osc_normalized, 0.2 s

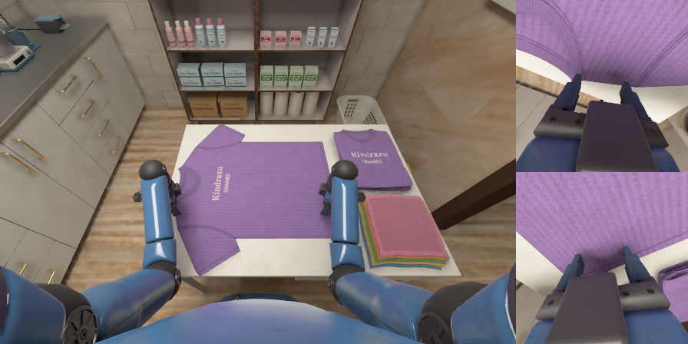R 491 -271 844, 0 0 -100, 95 -31 0, 73. L 491 326 846, 0 0 -100, -95 -31 0, 73. Base. Head 0 55. Camera 102 0 1621, 57 0 -82, 0 -100 0

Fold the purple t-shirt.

[-0.010, -0.085, -0.037, 0.003, 0.001, 0.166, -0.55, -0.016, -0.016, -0.041, 0.000, 0.000, -0.165, -0.55, 0.000, 0.000, 0.000, 0.000, 0.000]
